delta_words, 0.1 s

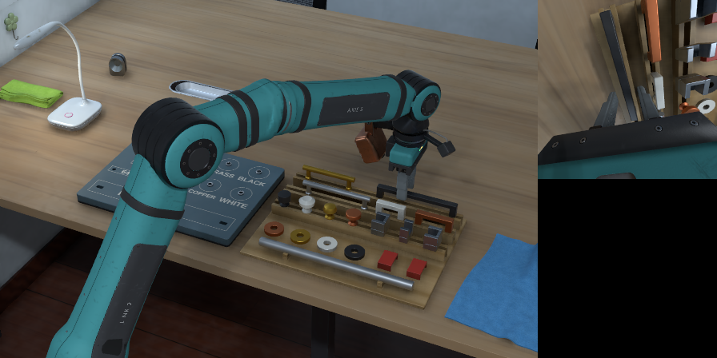R 269 1114 1522, 0 100 -1, -44 0 -90, 35. Camera 1935, -1 58 81, 100 2 0

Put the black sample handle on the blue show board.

R down 12
